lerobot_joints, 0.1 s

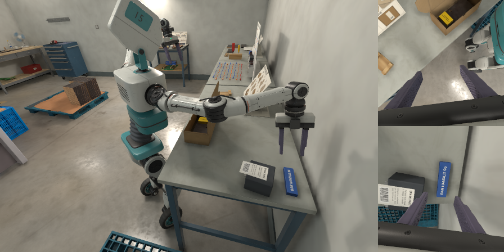R joints 122 78 -115 51 -103 97 -61, 359 -757 172, -8 -24 -97, 53 -83 16, 64. L joints 133 51 -98 89 -47 99 -39, 422 207 375, 3 -38 -93, -100 -8 0, 92. Torso joints 361. Base. Camera -282 -954 699, 46 69 -57, 81 -59 -6
{"right_j1.pos": 122.4, "right_j2.pos": 77.5, "right_j3.pos": -115.1, "right_j4.pos": 51.2, "right_j5.pos": -103.3, "right_j6.pos": 96.5, "right_j7.pos": -61.4, "right_grip.pos": 50, "left_j1.pos": 133.0, "left_j2.pos": 51.1, "left_j3.pos": -97.9, "left_j4.pos": 89.0, "left_j5.pos": -47.1, "left_j6.pos": 98.7, "left_j7.pos": -38.6, "left_grip.pos": 72, "t1.pos": 361.4, "forward.pos": 0.0, "left.pos": 0.0, "turn_left.pos": 0.0}

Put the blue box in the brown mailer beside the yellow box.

{"right_j1.pos": 122.6, "right_j2.pos": 77.9, "right_j3.pos": -115.1, "right_j4.pos": 51.5, "right_j5.pos": -103.5, "right_j6.pos": 96.6, "right_j7.pos": -61.5, "right_grip.pos": 50, "left_j1.pos": 133.0, "left_j2.pos": 50.9, "left_j3.pos": -97.9, "left_j4.pos": 88.9, "left_j5.pos": -47.1, "left_j6.pos": 98.7, "left_j7.pos": -38.5, "left_grip.pos": 72, "t1.pos": 361.3, "forward.pos": 0.0, "left.pos": 0.0, "turn_left.pos": 0.7}
